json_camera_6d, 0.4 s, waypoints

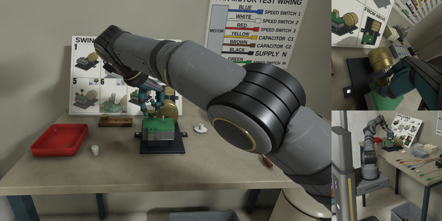R -41 3 553, -4 90 42, 83 -21 53, 11, tips 13 21 105, 13 54 105, 5 36 62. Base. Camera 1179, 4 -90 -42
{"arm": {"position": [-0.041, 0.003, 0.553], "rotation": [-0.563, -0.372, 0.738, 0.825, -0.207, 0.526], "gripper": 0.011, "thumb": [0.013, 0.021, 0.105], "index": [0.013, 0.054, 0.105], "middle": [0.005, 0.036, 0.062]}, "base": [0.000, 0.000, 0.000]}

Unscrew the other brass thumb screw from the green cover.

{"arm": {"position": [-0.041, 0.003, 0.553], "rotation": [-0.810, -0.279, 0.517, 0.585, -0.321, 0.744], "gripper": 0.000, "thumb": [0.013, 0.036, 0.101], "index": [0.015, 0.039, 0.100], "middle": [0.005, 0.036, 0.057]}, "base": [0.000, 0.000, 0.001]}
